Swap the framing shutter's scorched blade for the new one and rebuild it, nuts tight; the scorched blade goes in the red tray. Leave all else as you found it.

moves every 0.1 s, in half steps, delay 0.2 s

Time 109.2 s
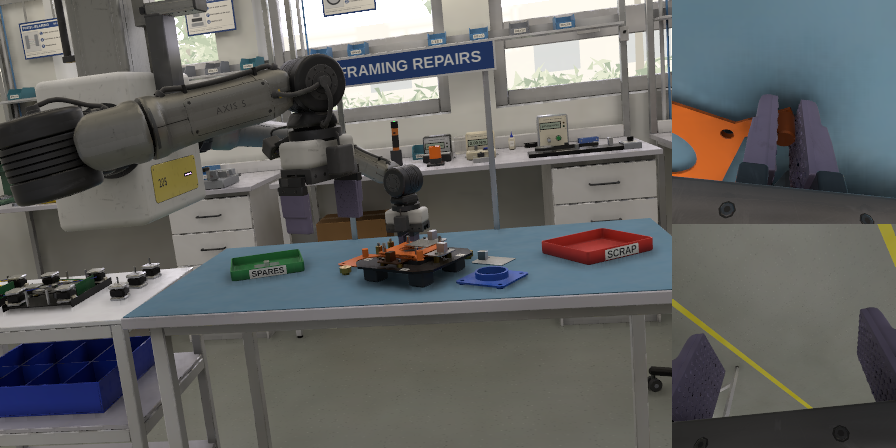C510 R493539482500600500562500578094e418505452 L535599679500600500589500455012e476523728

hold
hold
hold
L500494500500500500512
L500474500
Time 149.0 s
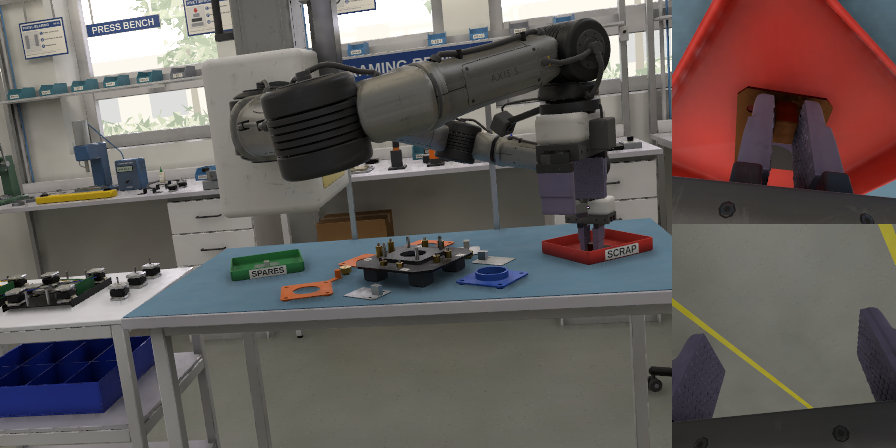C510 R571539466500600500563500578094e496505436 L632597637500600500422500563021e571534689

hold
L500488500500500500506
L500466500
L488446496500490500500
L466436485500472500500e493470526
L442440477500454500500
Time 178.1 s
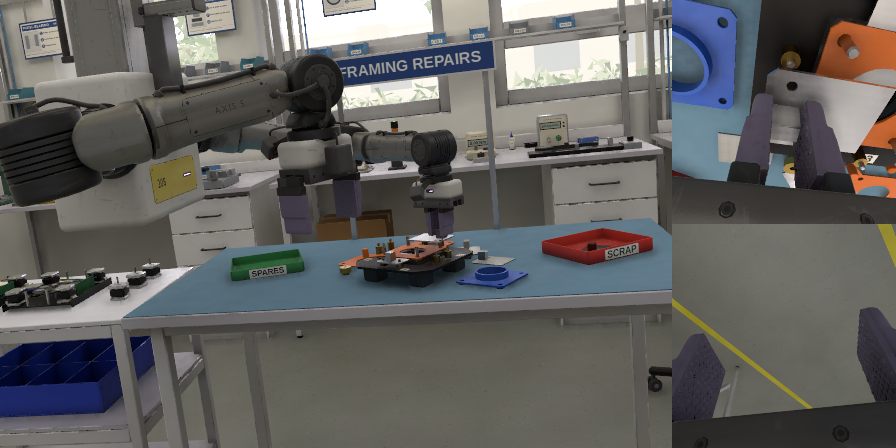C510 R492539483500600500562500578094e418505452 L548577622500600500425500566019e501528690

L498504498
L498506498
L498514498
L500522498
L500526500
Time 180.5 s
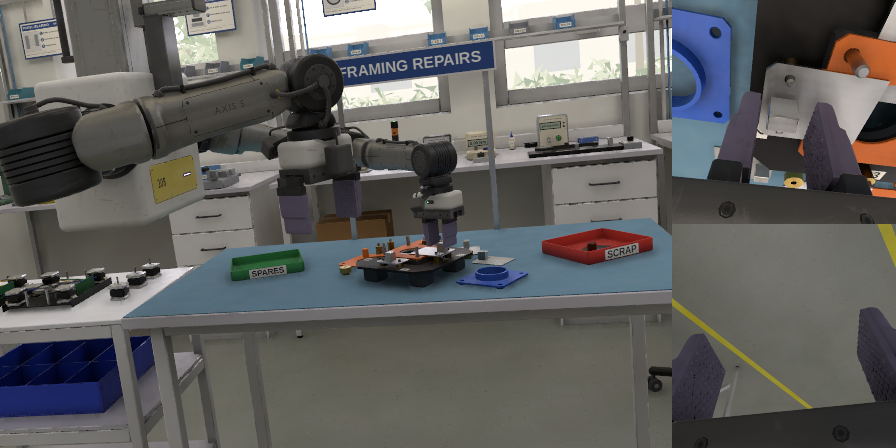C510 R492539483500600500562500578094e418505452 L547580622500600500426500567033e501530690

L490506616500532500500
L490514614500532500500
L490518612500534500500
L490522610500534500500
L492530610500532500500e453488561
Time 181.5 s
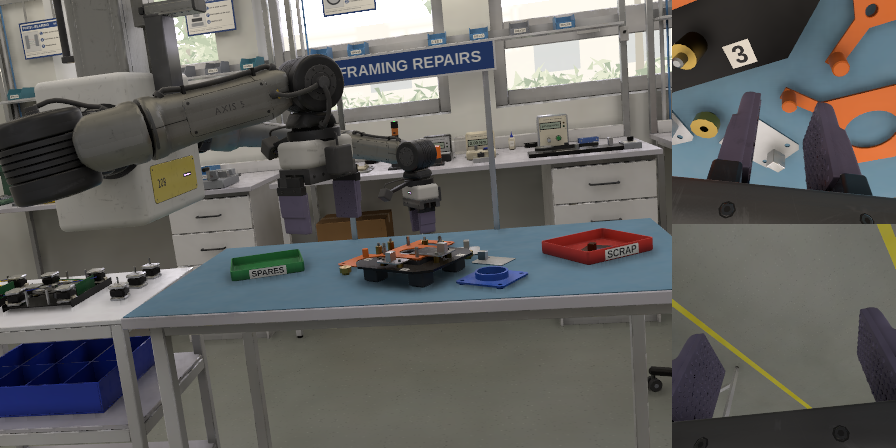C510 R493539483500600500562500578094e418505452 L543585672500600500467500595033e481525723

hold
L512514504
L522532506
L524546507
L520550504
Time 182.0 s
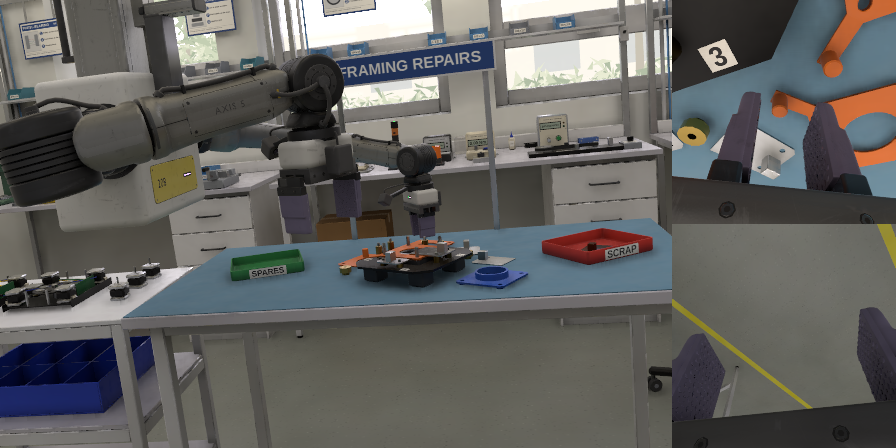C510 R493539483500600500562500578094e418505452 L544588674500600500469500595033e481526723

L510542504
L504526500
L500512500
hold
hold
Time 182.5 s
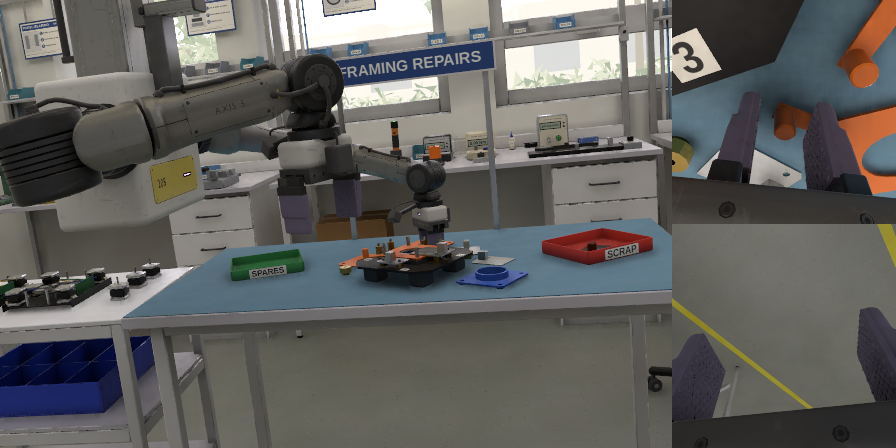C510 R493539483500600500562500578094e418505452 L548598675500600500469500595033e483531719

L500500500500500500467
hold
hold
hold
hold
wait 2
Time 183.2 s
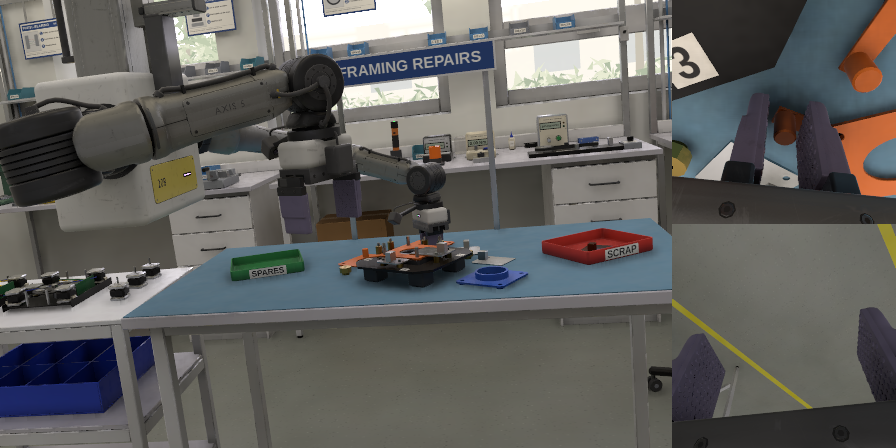C510 R493539483500600500562500578094e418505452 L548599675500600500469500595019e483531719

hold
L500498500
L500490500
L500482502
L500474502
L500472502
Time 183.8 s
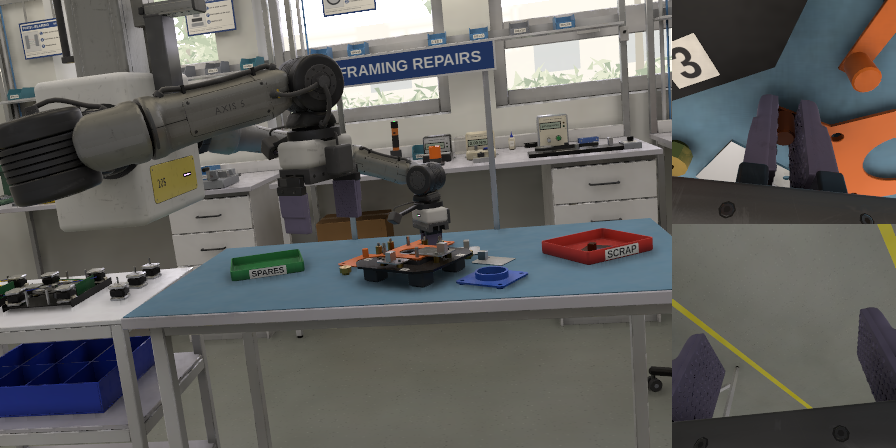C510 R493539483500600500562500578094e418505452 L548598675500600500469500595012e483531719

L500482500
L500494498
hold
hold
L498472492
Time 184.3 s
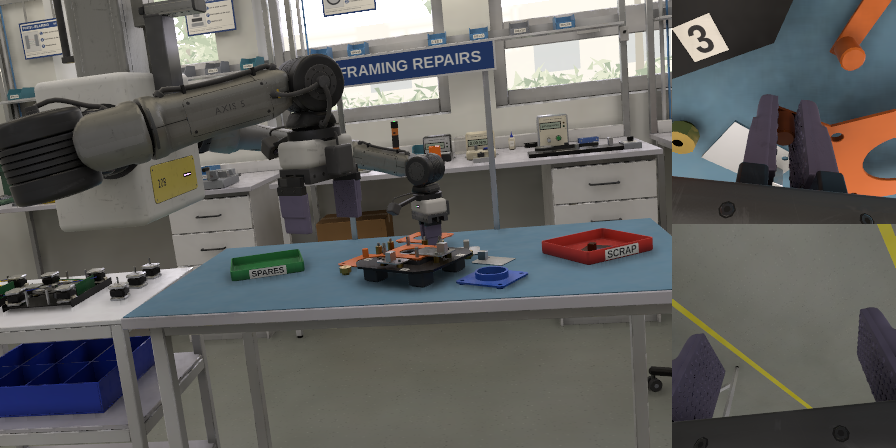C510 R493539483500600500562500578094e418505452 L548593675500600500469500595012e482529720

L496446478
L491436450
L486446424e524482479
L480458406e533486467
L480470402
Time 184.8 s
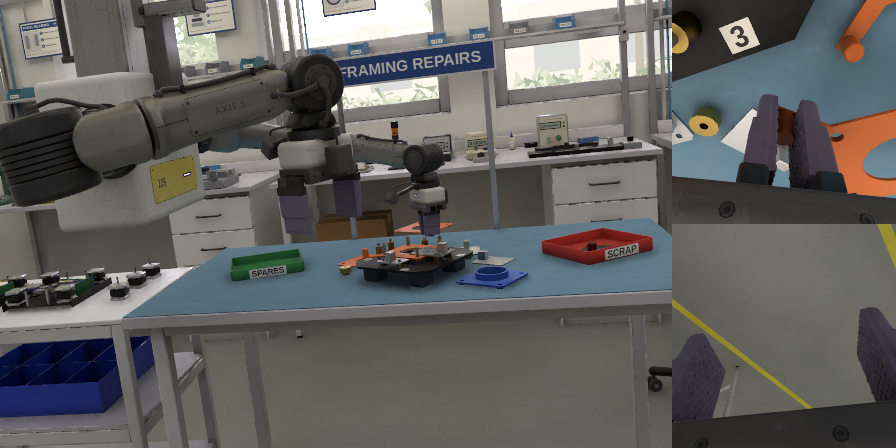C510 R493539483500600500562500578094e418505452 L547584670500600500469500595012e483526720

L478478400
L478480398
L478480396
L480482396
L480484396e537500431
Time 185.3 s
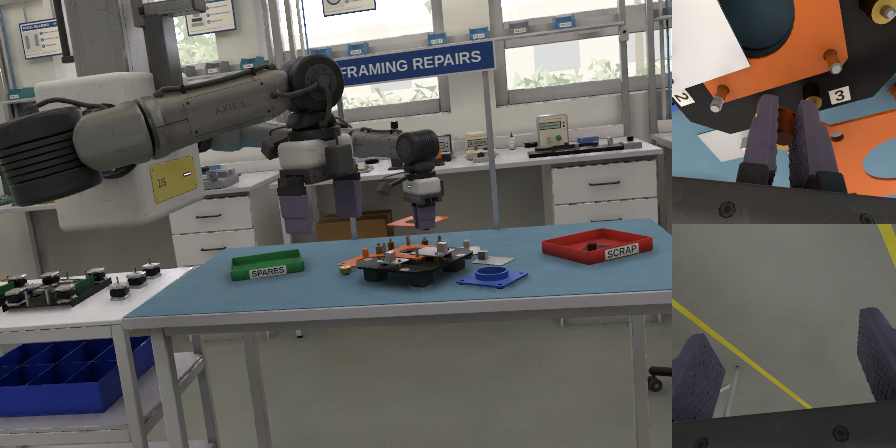C510 R493539483500600500562500578094e418505452 L541576644500600500469500595012e492525709

L478486398e536498429
L480494402e532502427
L482506412
L487518442
L493522474
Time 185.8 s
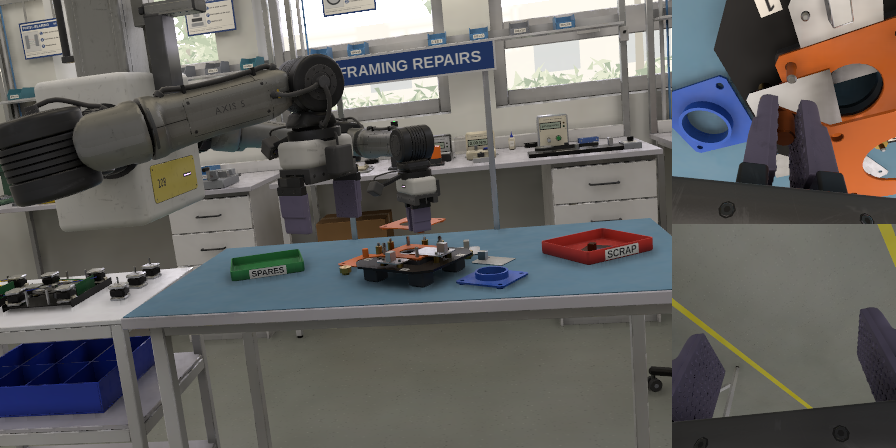C510 R493539483500600500562500578094e418505452 L536573617500600500469500595012e501526691

L498518494
hold
hold
hold
hold
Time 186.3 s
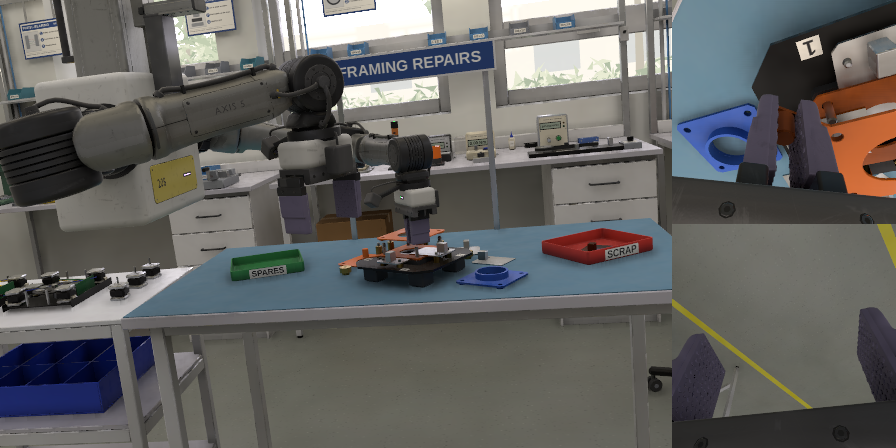C510 R493539483500600500562500578094e418505452 L534577609500600500469500595012e503529685

L500502502
L500506500
L500514500
L500518500
L500522500
L500522500
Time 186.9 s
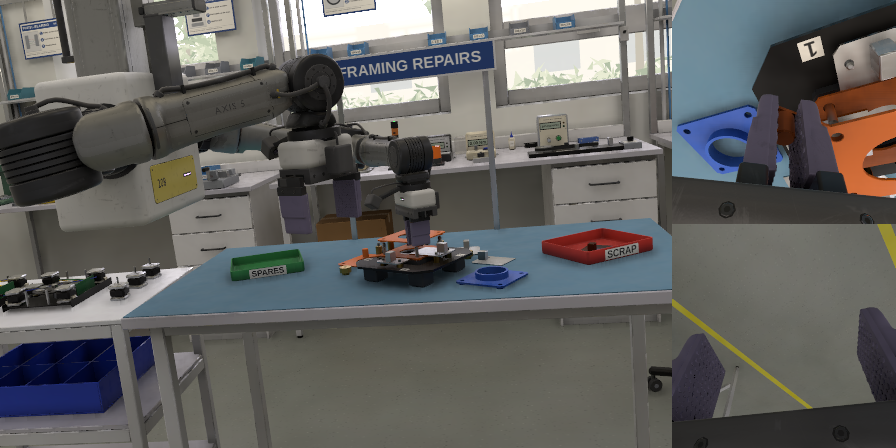C510 R493539483500600500562500578094e418505452 L534578609500600500469500595012e503530685

L500520500
L500516500
L500514500
L500512500
L500508500
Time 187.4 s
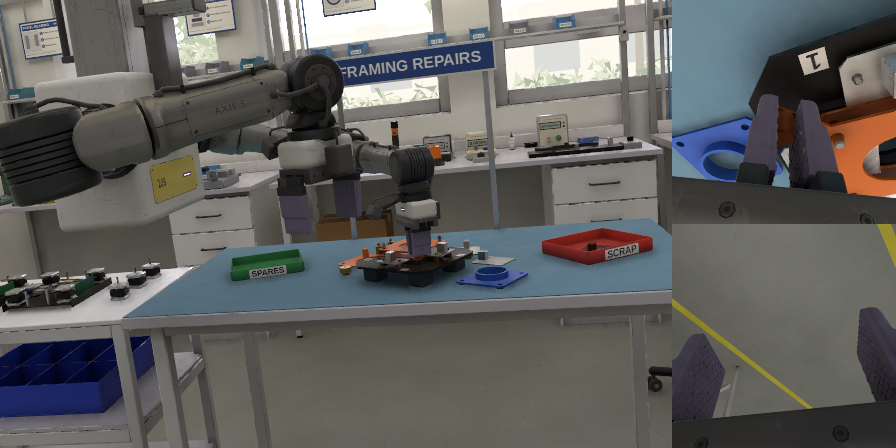C510 R493539483500600500562500578094e418505452 L534583609500600500469500595012e502532684

hold
hold
L498500500500500502516
hold
L500500500500500500500
hold
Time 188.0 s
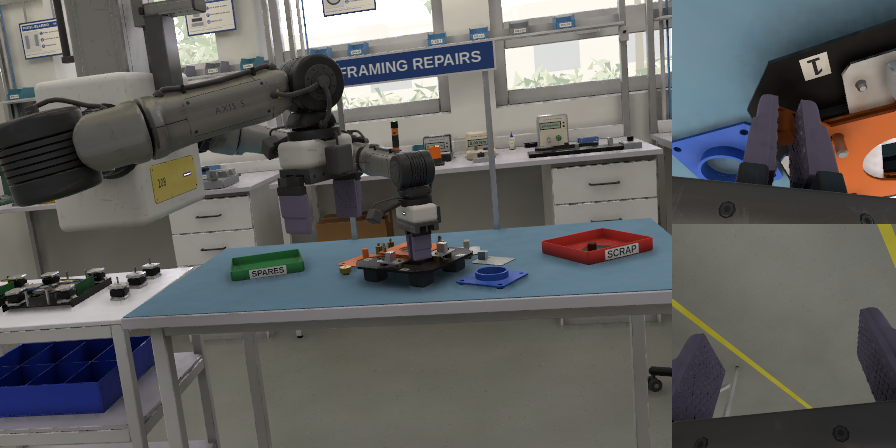C510 R493539483500600500562500578094e418505452 L534585609499600500469500595012e502533684

hold
L500500500
L500496500500500500511
L502474506
L508452516500502500500
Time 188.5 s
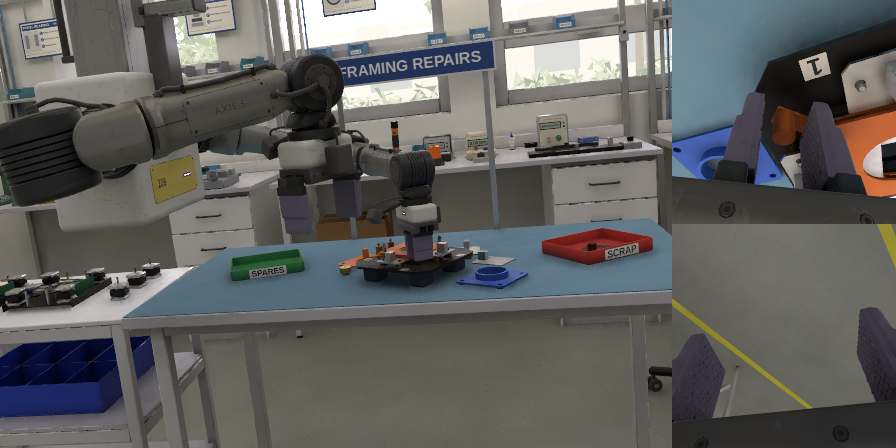C510 R493539483500600500562500578094e418505452 L534585609500600500469500595028e502533684

L521454548500510500500
L532472581500516500500e487470558
L538490599500520500500
L540500601500520500500
L540506599500520500500
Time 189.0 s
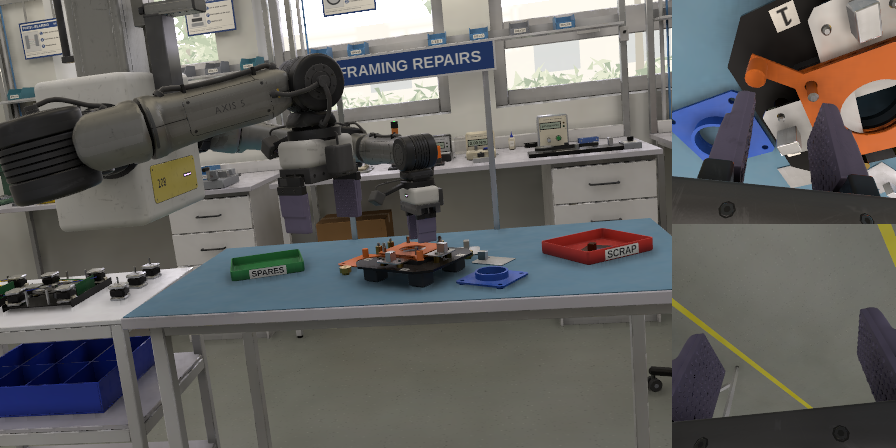C510 R493539482500600500562500578094e418505452 L538577618500600500475500597039e501528691

L542508601500520500500
L542508601500520500500
L540506601500520500500
L540506601500520498500e481488536
L542508601500520498500e483484532
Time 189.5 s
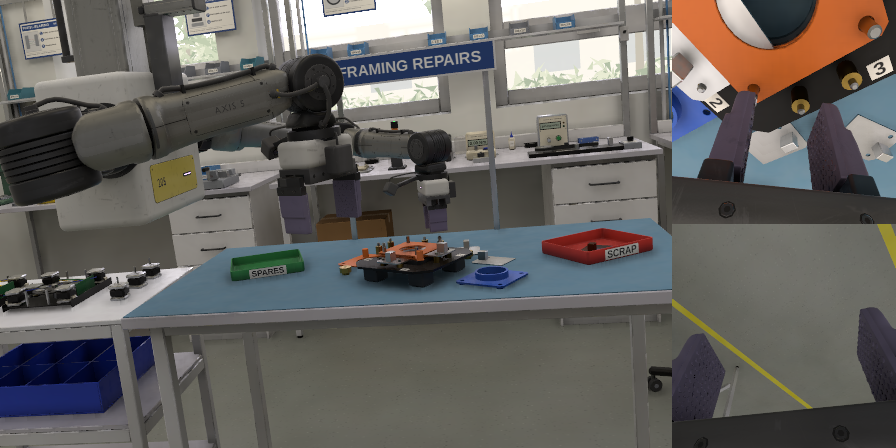C510 R493539483500600500562500578094e418505452 L549578645499600500493500600039e494525705

L542510599502520500500
L540512597502520500500
L538522595500518500500
L534534589500516498500
L525540561500512498500
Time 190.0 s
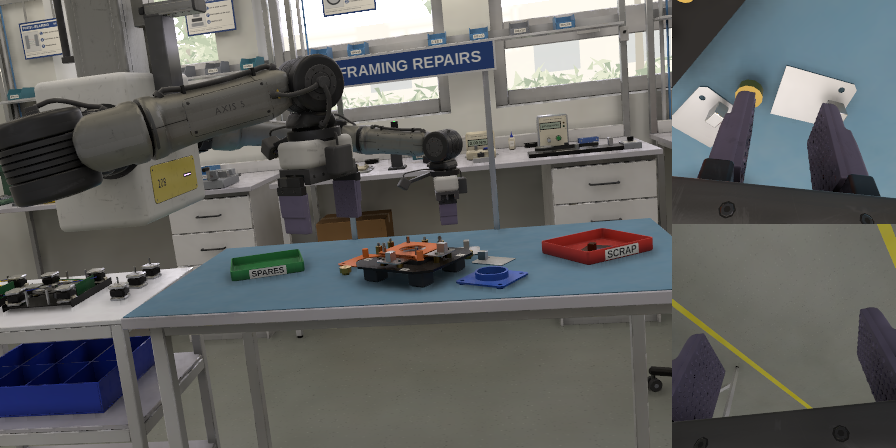C510 R493539483500600500562500578094e418505452 L560580671499600500511500599039e490523713

L513538530500508500500
L506524508
hold
L500502500
hold
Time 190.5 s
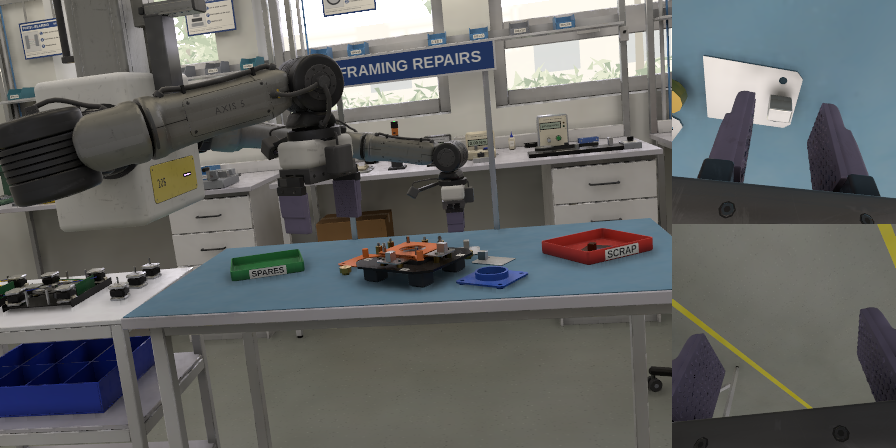C510 R493539483500600500562500578094e418505452 L565588685499600500521501598039e490526712

hold
hold
hold
hold
hold
L512512496
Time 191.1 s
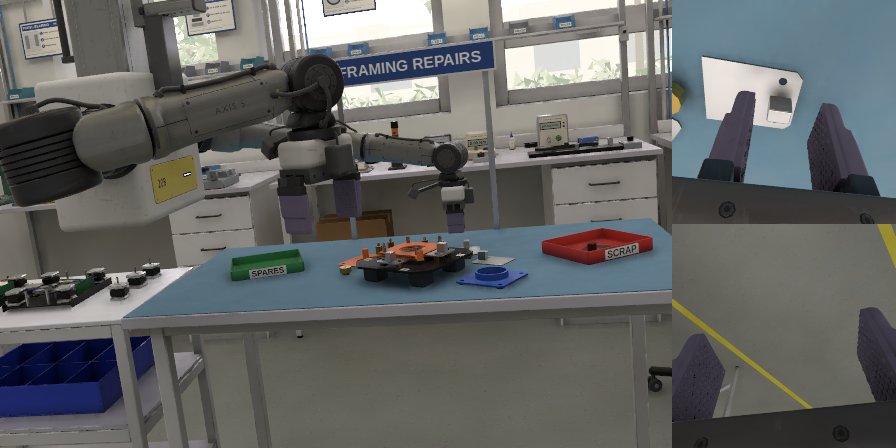C510 R493539483500600500562500578094e418505452 L565589685500600500521500598039e490526712

L522524494
L524534493
L520538494
L510534498
L504524500
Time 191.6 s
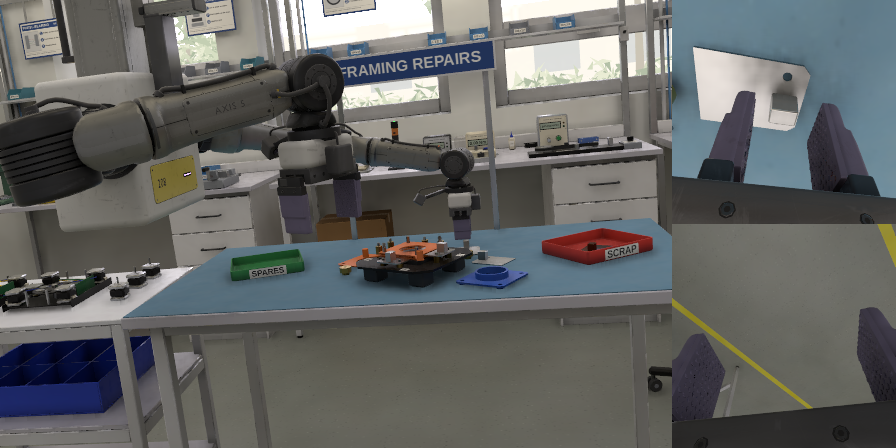C510 R493539483500600500562500578094e418505452 L569594684499600500521500598039e492529707

hold
L500504500
L500500500
L500500500500500500461
hold
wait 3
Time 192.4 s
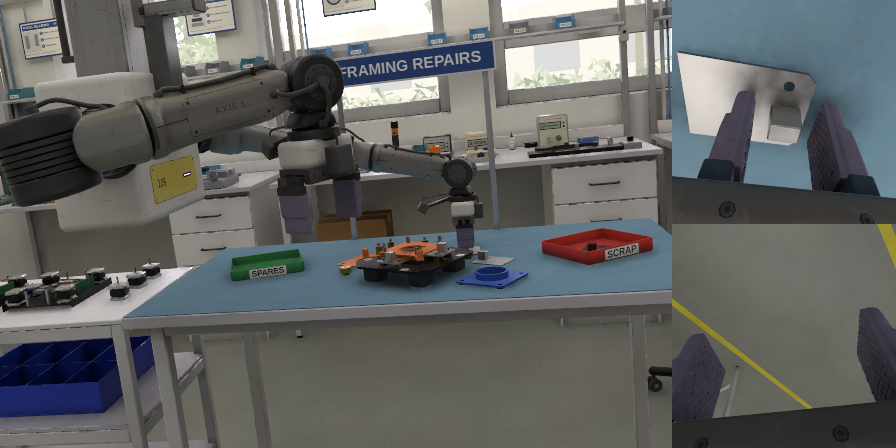C510 R493539483500600500562500578094e418505452 L570598683499600500521500598039e494531704

hold
hold
hold
L500496500
L500488500
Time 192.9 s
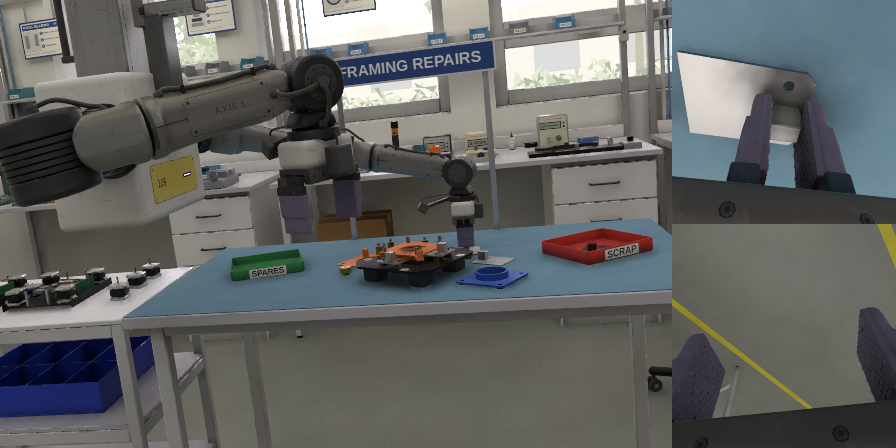C510 R493539483500600500562500578094e418505452 L570598683499600500521500598019e494531704

L500478500
L500470502
L500474502
hold
hold
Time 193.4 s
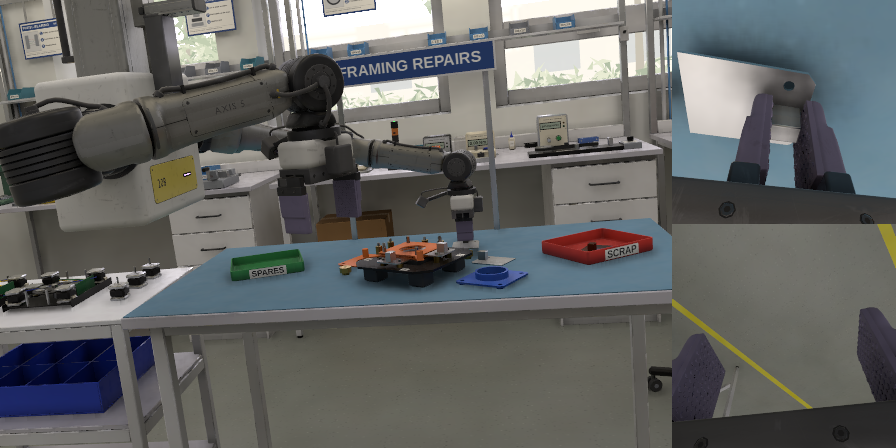C510 R493539483500600500562500578094e418505452 L570593684500600500521500598019e493530705

hold
L492480488500504500500e498484510
L483460476500512500500
L469448455500520500500
L457450439500526500500
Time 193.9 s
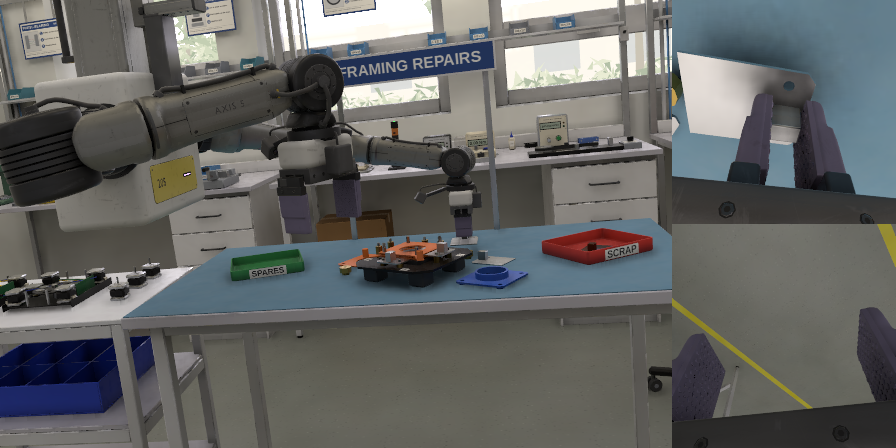C510 R493539483500600500562500578094e418505452 L569590682500600500523500597019e493528707

L450454429500530500500
L448460427500532500500
L448462425500534502500
L446466425500534502500e506482498
L448478425500532502500
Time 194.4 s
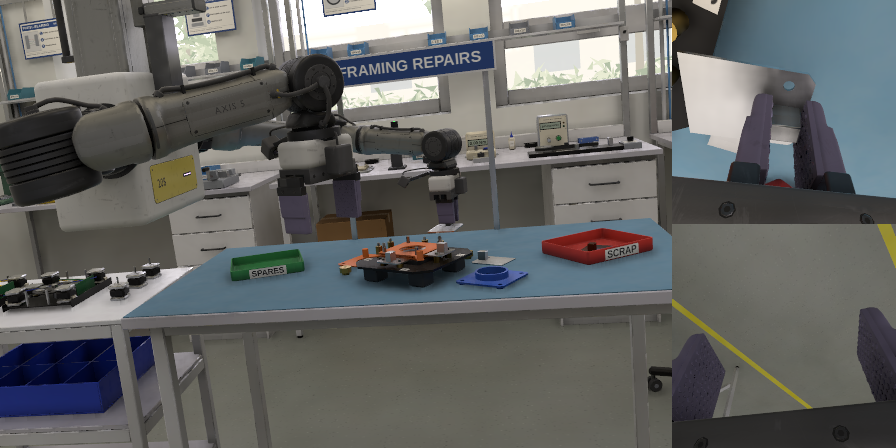C510 R493539483500600500562500578094e418505452 L557578666500600500546499589019e491523712

L453490435500530500500
L469506457500520500500
L486516480
L496516494500502502500
hold
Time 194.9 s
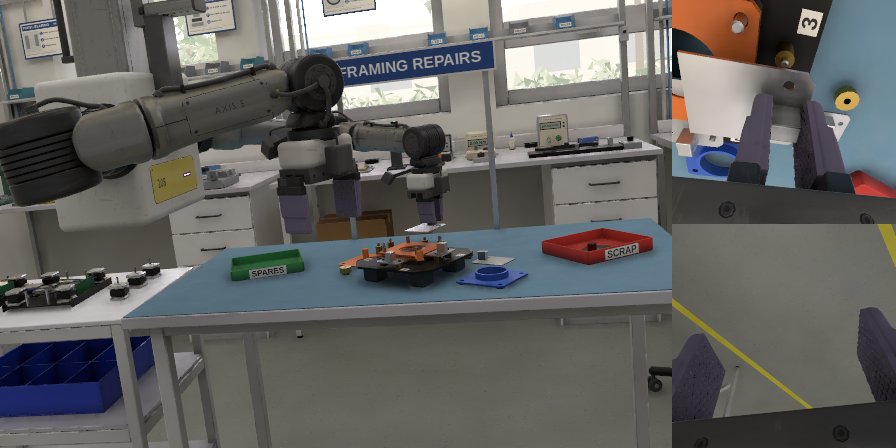C510 R493539483500600500562500578094e418505452 L546575650500600501566499575019e492521711

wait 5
L500500502
hold
hold
hold
L502502500
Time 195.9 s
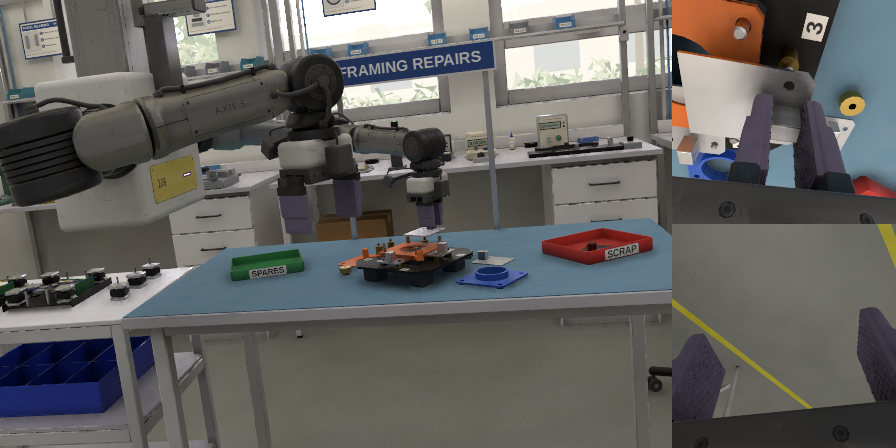C510 R493539483500600500562500578094e418505452 L546577650499600501566500575019e492522711

L502504502498500500500
L500512502
L498518502
L500522500
L500520498
L500516500
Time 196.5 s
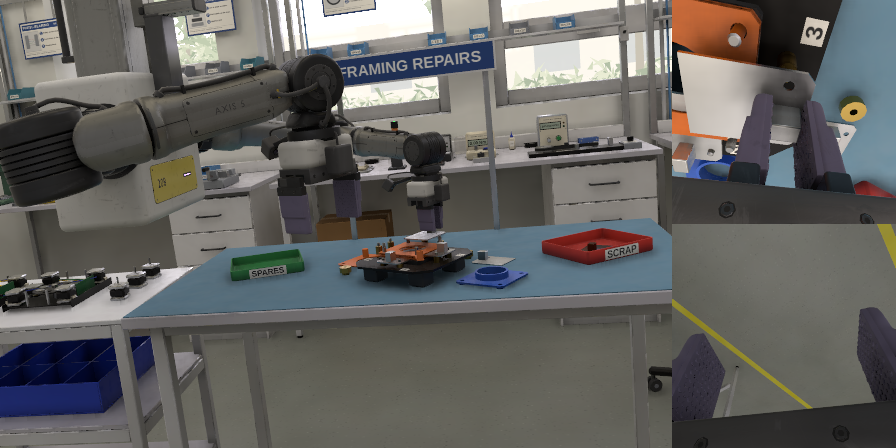C510 R493539483500600500562500578094e418505452 L546579650499600500566500575019e492523711

L500512500
L500508500
hold
hold
hold
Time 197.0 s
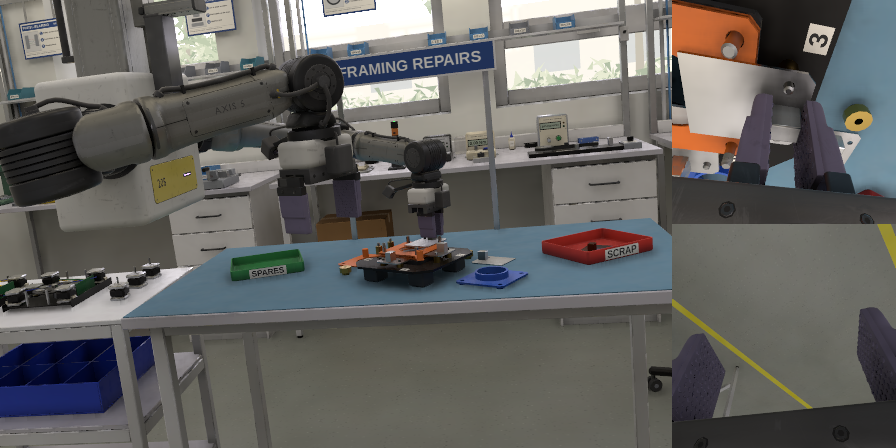C510 R493539483500600500562500578094e418505452 L546583650500600500566500575019e492525710

hold
L500500500500500500514
hold
hold
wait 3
L500486502
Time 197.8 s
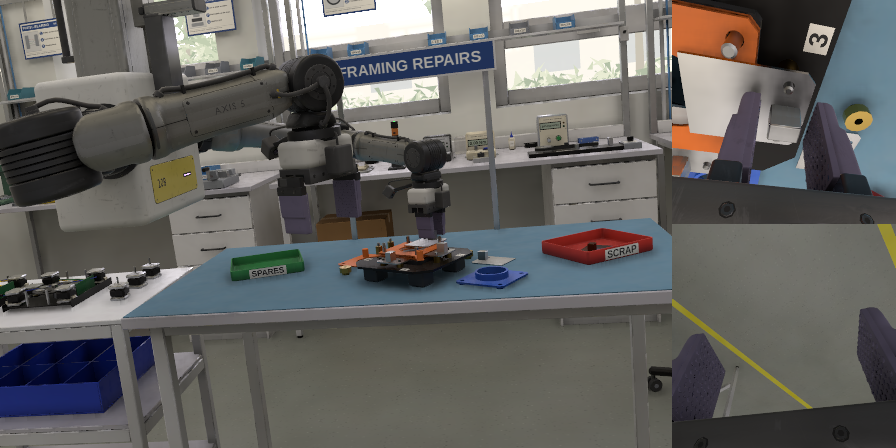C510 R493539483500600500562500578094e418505452 L546583650500600500566500575033e492525710

L500460502500502500500
L493456524500516500500
L481480560500540500500
L468512589500558500500
L464534595500562500500
L468542591500562498500
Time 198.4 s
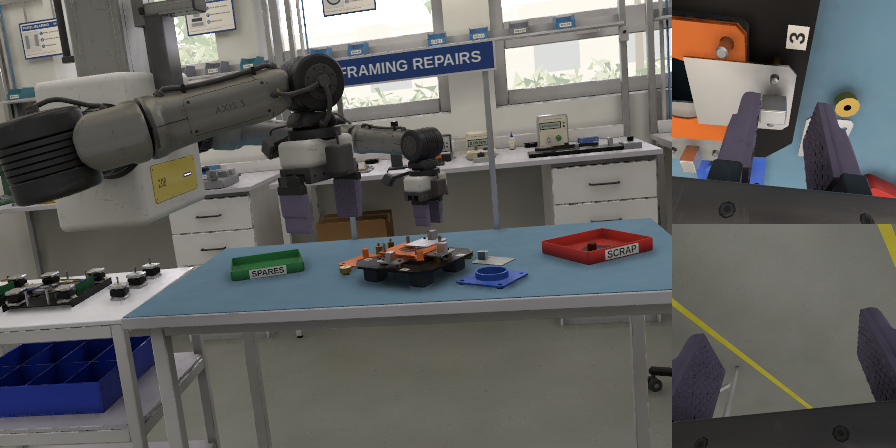C510 R493539482500600500562500578094e418505452 L544576656500600500576500565033e489522715

L470544587500562500500e447494551
L474538575500554500500e455490541
L479530560500540500500
L487518536500524500500
L496508514500510500500
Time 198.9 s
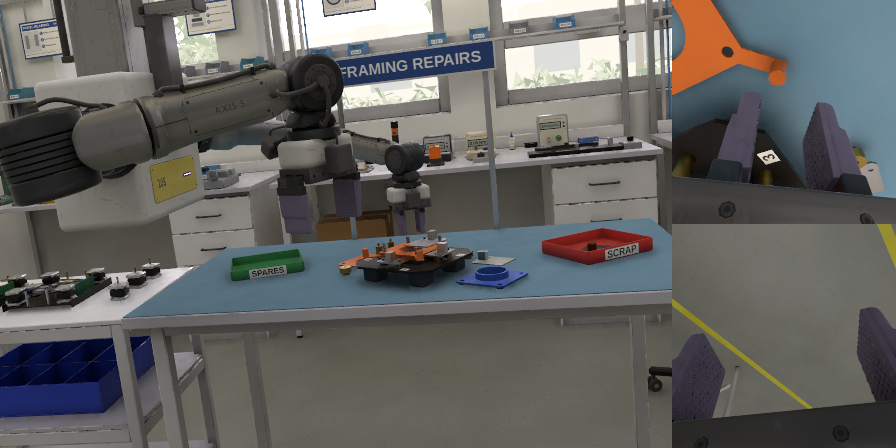C510 R493539483500600500562500578094e418505452 L536586679500600500599500517033e475521730

hold
hold
hold
L500512488
L501524476
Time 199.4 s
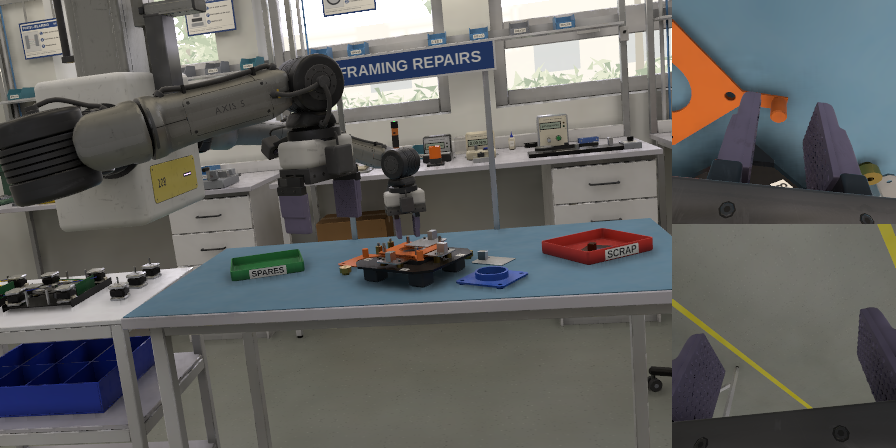C510 R493539483500600500562500578094e418505452 L535589684500600500600500506033e472521732

L501538472
L500542480
L500536490
L500522498
L502510500
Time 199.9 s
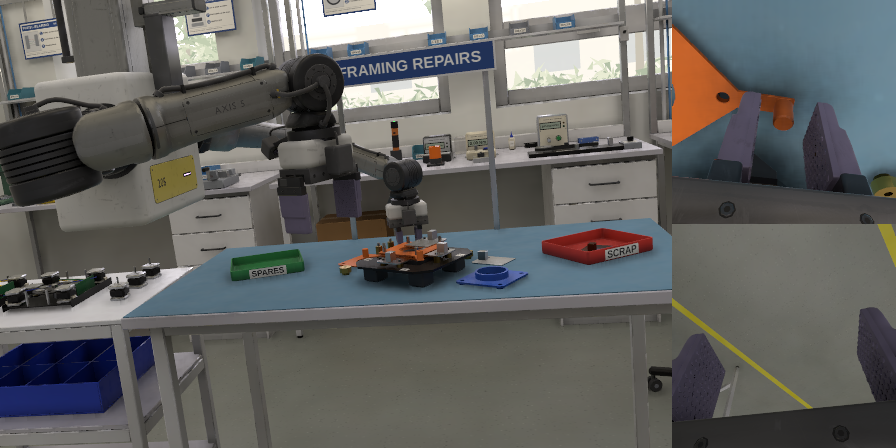C510 R493539483500600500562500578094e418505452 L535596679500600500600500506033e475524729

L502504500
hold
L500500500500500500467
hold
hold
hold
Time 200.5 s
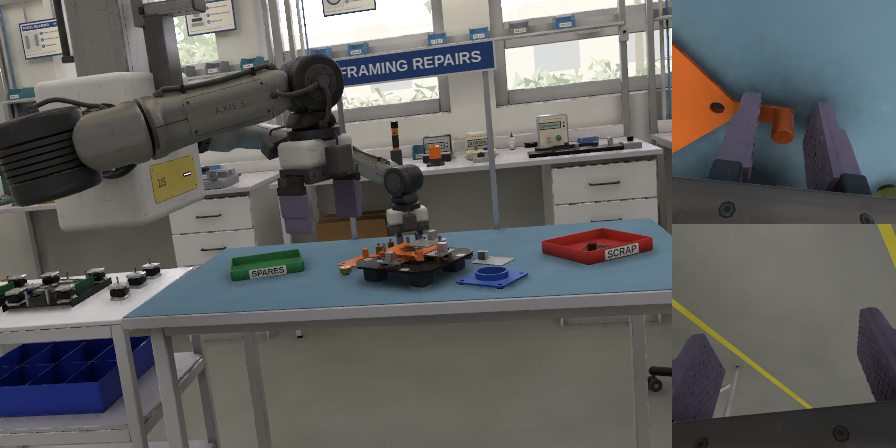C510 R493539483500600500562500578094e418505452 L535599679500600500600500506033e475526728

hold
hold
hold
hold
L500498500
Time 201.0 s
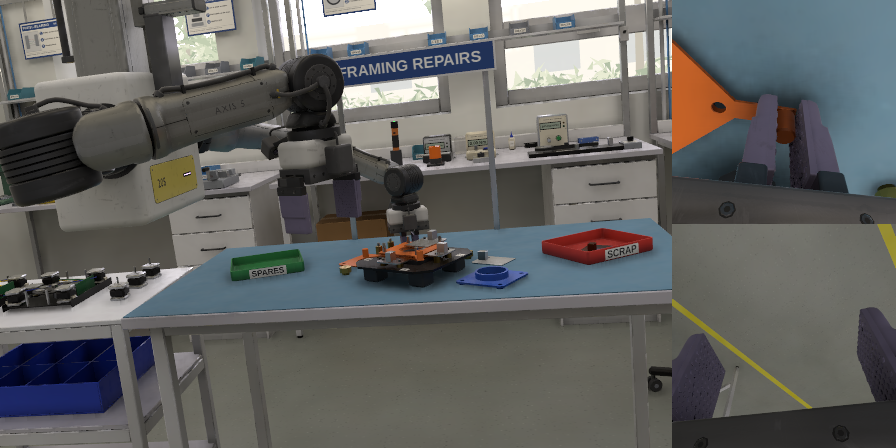C510 R493539483500600500562500578094e418505452 L535599679500600500600500506013e475526728

L500492500
L500482500
L500474500
L500472500
L500482500
L500492500
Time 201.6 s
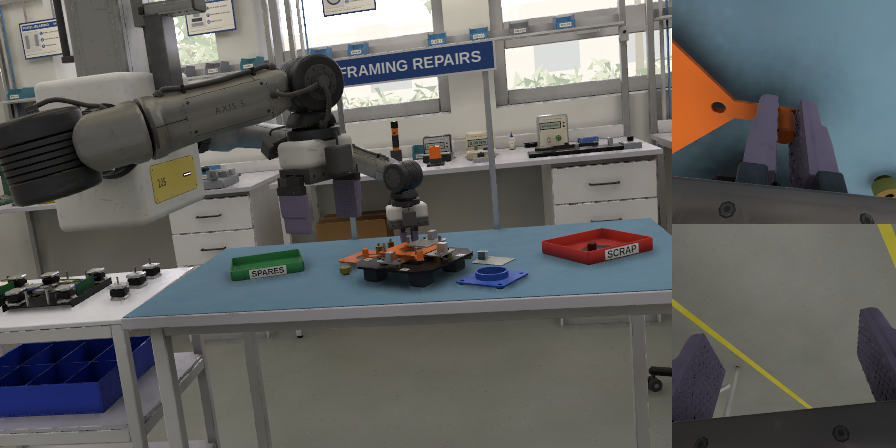C510 R493539483500600500562500578094e418505452 L535595679500600500600500506012e475525729

hold
hold
L498474500500494500500
L498448496500488500500
L498430488500468500500
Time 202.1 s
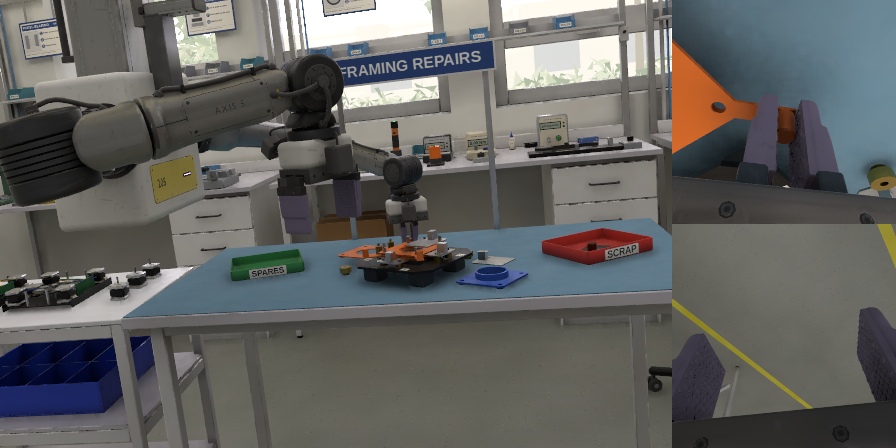C510 R493539483500600500562500578094e418505452 L535593679500600500600500506012e475524729

L496430480500448502500
L495438472500430502500e510478496
L495454468500418502500
L495466466500410500500
L493476466500408500500
